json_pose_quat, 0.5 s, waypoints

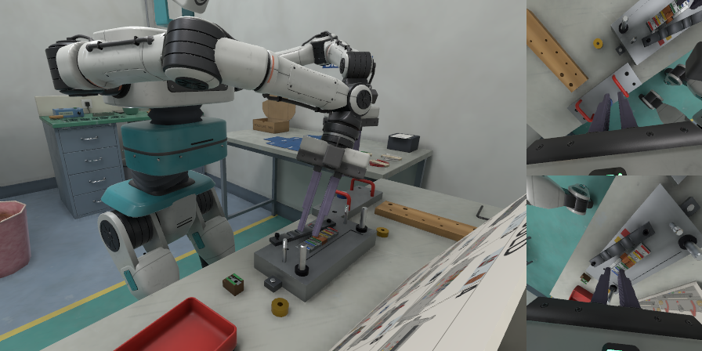R 499 -74 73, -8 -41 -91, 92 32 -23, 18. L 478 180 119, 0 0 -100, -64 -77 0, 18. Base. Camera 699 -528 344, -53 78 -32, 82 57 1
{"right": {"position": [0.499, -0.074, 0.073], "rotation": [0.084, 0.546, 0.809, -0.199], "gripper": 0.018}, "left": {"position": [0.478, 0.180, 0.119], "rotation": [0.001, -0.941, 0.339, -0.002], "gripper": 0.018}, "base": [0.000, 0.000, 0.000]}

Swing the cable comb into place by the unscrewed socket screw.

{"right": {"position": [0.488, -0.081, 0.077], "rotation": [-0.013, 0.120, 0.977, -0.174]}}
